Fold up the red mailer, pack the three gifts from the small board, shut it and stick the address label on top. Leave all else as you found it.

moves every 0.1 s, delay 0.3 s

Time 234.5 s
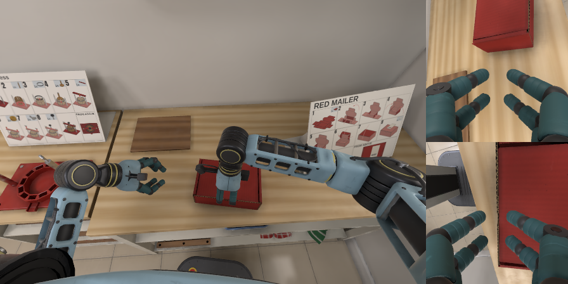C554 R508642304498599488513512598019t519481630i519517629m481516629r481483629e580586285 L453636317554575538495547412023t518521630i519481630m481482630r481519630e418614223 E506554

R537490477510498498500 L490499508509481516500
R536492478510498498500 L490500509509481516500
R526495483 L490500509509482516500
R516497490 L491500509509482516500
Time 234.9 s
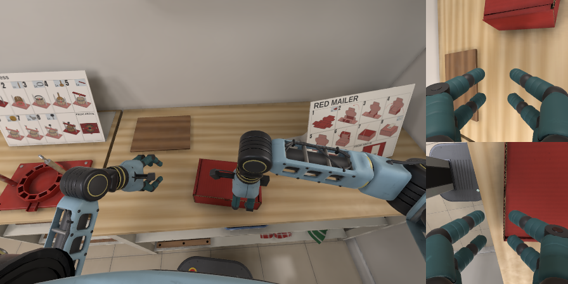C554 R519635299499600498512503599029t519477631i519522631m481522631r481478631e592582282 L450636320532578554503556417030t518523631i519477631m481477631r481522631e422614218 E506554

L491500509509482516500
L491501509509482515500
R500500499500500500500 L493500506507487511500
hold
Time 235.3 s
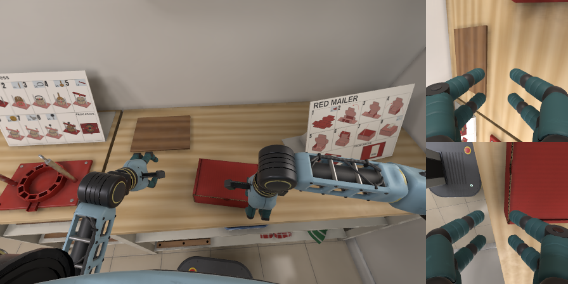C554 R526633295500600505511495599030t519477631i519523631m481522631r481477631e600579276 L446636324507576565509564424030t518523631i519477631m481477631r481523631e428614216 E506554

hold
hold
hold
hold
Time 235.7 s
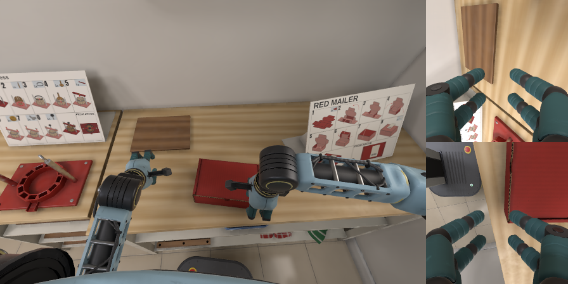C554 R527633294500600505511495599030t519477631i519523631m481523631r481477631e601579275 L443636326490571570511570430030t518523631i519477631m481477631r481523631e435614214 E506554

B500499499
B501495493
R500499499 B504486481
B507475467
B509465453
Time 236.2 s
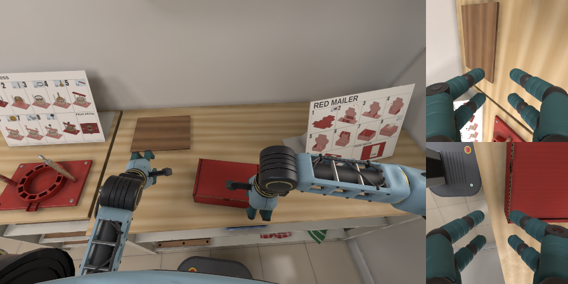C554 R527633294500600505511495599030t519477631i519523631m481523631r481477631e601579275 L444636326489571570511571430030t518523631i519477631m481477631r481523631e436614214 E506554

B510457442
B511450433
B512445426
B512442422
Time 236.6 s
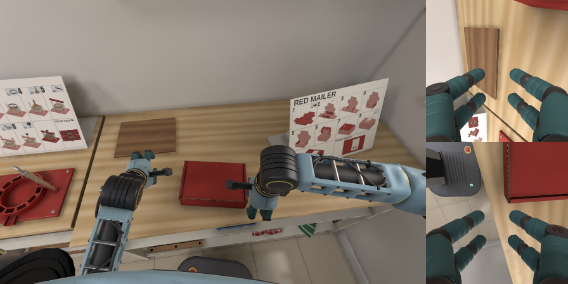C554 R528633294501600505511495599030t519477631i519523631m481523631r481477631e603579275 L445636326490571570511571430030t518523631i519477631m481477631r481523631e438614214 E506554

B512441421
B512442423
B512446427
B511452434
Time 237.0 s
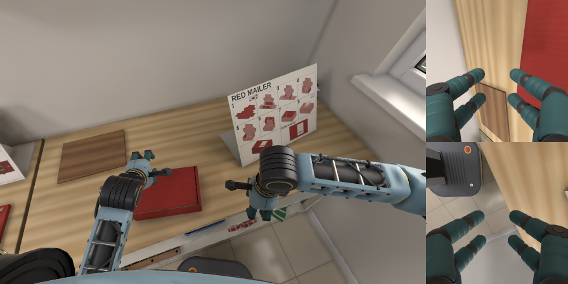C554 R527633294501600505511495599030t519477631i519523631m481523631r481477631e601579274 L444636326489571570511571430030t518523631i519477631m481477631r481523631e436614214 E506554

B509459444
B508467456
B506477470
L497500499500500500500 B503488484
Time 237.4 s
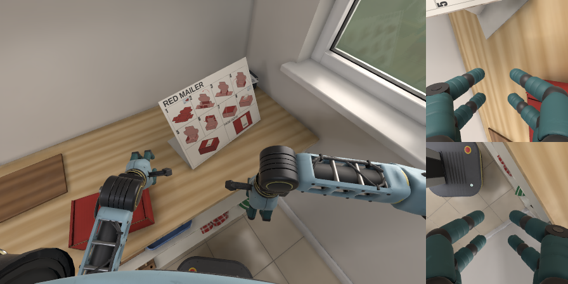C554 R526633294500600505511495599030t519477631i519523631m481523631r481477631e600579274 L443636325489571570511571430030t518523631i519477631m481477631r481523631e434614213 E506554

L497501500
B501500499
B502500498
B504500495
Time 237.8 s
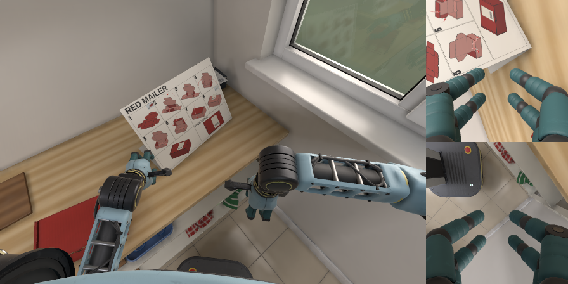C554 R526633294500600505511495599030t519477631i519523631m481523631r481477631e599579275 L442636326489571570511571430030t518523631i519477631m481477631r481523631e434614214 E506554

B505499494
B506498493
B506497491
B507498490
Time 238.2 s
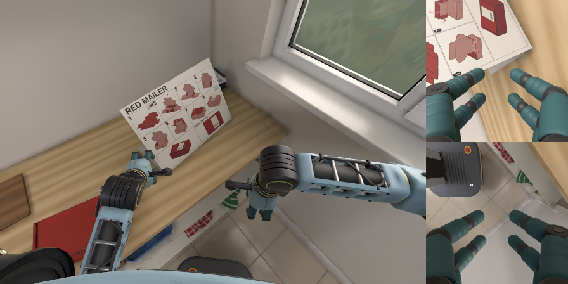C554 R527633294501600505511495599030t519477631i519523631m481523631r481477631e602579275 L444636326489571570511571430030t518523631i519477631m481477631r481523631e437614215 E506554

B508498489
B509497488
B510497487
B510497487
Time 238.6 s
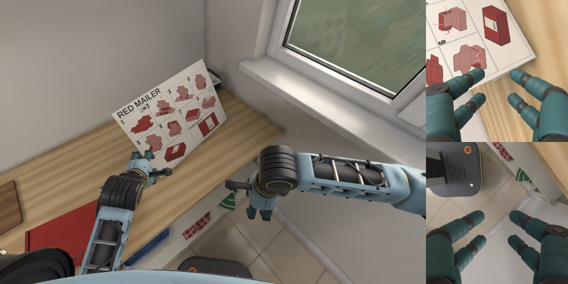C554 R527633294500600505511495599030t519477631i519523631m481523631r481477631e601579275 L443636326489571570511571430030t518523631i519477631m481477631r481523631e436614214 E506554

B510497486
B510496485
B511496485
B511496486
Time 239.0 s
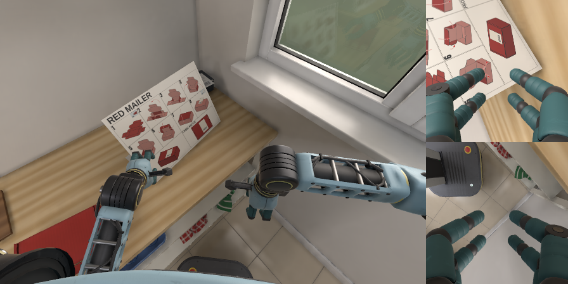C554 R527633294500600505511495599030t519477631i519523631m481523631r481477631e601579275 L443636326489571570511571430030t518523631i519477631m481477631r481523631e436614214 E506554

B511497486
B510497486
B510497487
B509497488
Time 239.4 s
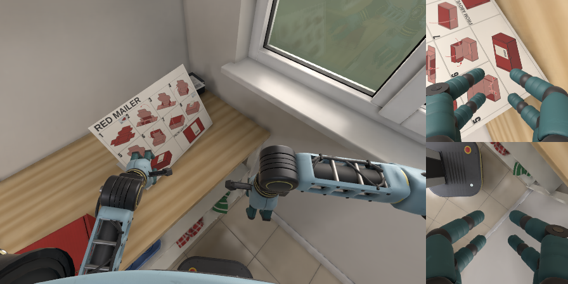C554 R527633294500600505511495599030t519477631i519523631m481523631r481477631e601579275 L443636326489571570511571430030t518523631i519477631m481477631r481523631e436614214 E506554

B509497488
B508497489
B507498490
B506498492
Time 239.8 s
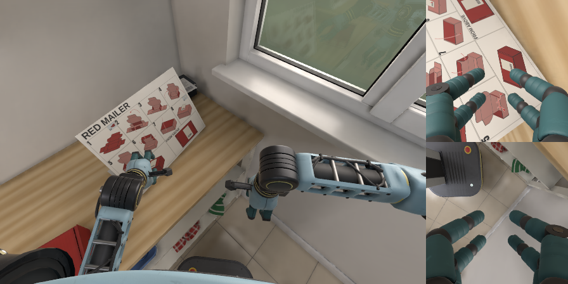C554 R527633294500600505511495599030t519477631i519523631m481523631r481477631e601579275 L444636326489571570511571430030t518523631i519477631m481477631r481523631e436614214 E506554

B505498493
B504499494
B503499495
hold
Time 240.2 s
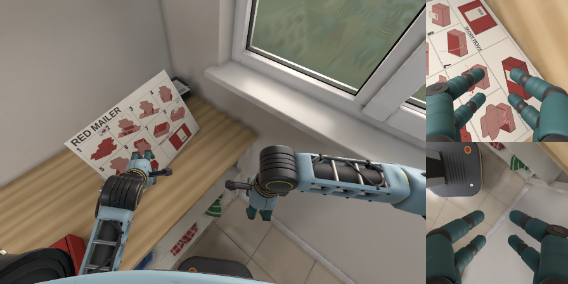C554 R527633294500600505511495599030t519477631i519523631m481523631r481477631e601579275 L443636326489571570511571430030t518523631i519477631m481477631r481523631e436614214 E506554

hold
B501500500
hold
B501500499
